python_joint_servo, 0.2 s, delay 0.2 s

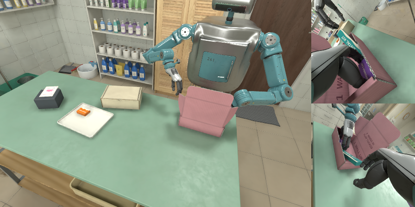R joints 21 52 -17 137 57 -71 5, 410 -186 912, 10 10 -99, 70 70 14, 42, tips 15 18 124, 21 75 126, 4 76 125. L joints 46 30 -53 102 69 -66 -42, 442 47 801, 9 -6 -99, 1 100 -6, 70, tips 15 -2 124, 21 -87 125, 5 -88 125. Torso joints 268. Base. Camera 1211 -10 1465, -73 -28 -63, -38 93 3
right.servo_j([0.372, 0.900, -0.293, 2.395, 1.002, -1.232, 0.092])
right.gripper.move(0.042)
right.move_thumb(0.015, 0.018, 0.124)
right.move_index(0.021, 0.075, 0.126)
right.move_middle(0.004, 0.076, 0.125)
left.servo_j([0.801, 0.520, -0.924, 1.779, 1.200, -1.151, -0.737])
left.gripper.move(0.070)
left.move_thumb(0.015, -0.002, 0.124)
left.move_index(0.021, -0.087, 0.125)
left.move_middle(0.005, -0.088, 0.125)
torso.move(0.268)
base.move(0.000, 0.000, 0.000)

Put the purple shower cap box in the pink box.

right.move_thumb(0.015, 0.019, 0.125)
left.servo_j([0.803, 0.519, -0.925, 1.778, 1.199, -1.154, -0.734])
left.gripper.move(0.077)
left.move_thumb(0.015, 0.001, 0.124)
left.move_index(0.021, -0.091, 0.125)
left.move_middle(0.005, -0.092, 0.125)
